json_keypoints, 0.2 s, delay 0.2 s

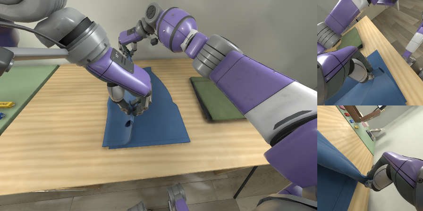R 754 -84 108, 39 13 -91, 24 94 24, 2, tips 14 34 125, 21 50 125, 7 52 126, -13 47 121. L 351 -22 166, 6 19 -98, 25 95 20, 0, tips 14 -42 124, 19 -57 124, 4 -57 126, -12 -52 121. Base. Head -22 52. Camera 188 -28 377, 57 -23 -79, -37 -93 0
{"right": {"points": [707.8, -100.2, 217.5, 751.7, -94.8, 105.4, 757.0, -73.9, 110.6], "thumb": [14.2, 33.8, 124.6], "index": [21.2, 49.7, 125.5], "middle": [7.3, 52.5, 126.3], "ring": [-12.6, 47.3, 121.4]}, "left": {"points": [343.7, -44.6, 283.6, 353.1, -12.2, 168.0, 348.1, -31.2, 164.0], "thumb": [13.9, -41.9, 123.6], "index": [19.0, -57.0, 124.0], "middle": [4.3, -57.1, 125.8], "ring": [-12.5, -52.2, 121.1]}, "base": [0.0, 0.0, 0.000], "head": [-0.384, 0.907]}

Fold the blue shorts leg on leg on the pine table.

{"right": {"points": [702.2, -121.2, 201.8, 745.4, -113.8, 89.7, 750.0, -95.0, 94.5], "thumb": [19.2, 71.1, 106.6], "index": [18.3, 26.5, 113.4], "middle": [5.2, 39.7, 119.5], "ring": [-12.4, 47.0, 122.1]}, "left": {"points": [333.1, -79.2, 253.0, 342.4, -47.2, 137.3, 337.6, -66.3, 133.4], "thumb": [19.5, -73.8, 107.0], "index": [19.6, -40.7, 116.9], "middle": [4.8, -44.9, 120.2], "ring": [-12.5, -52.3, 121.1]}}
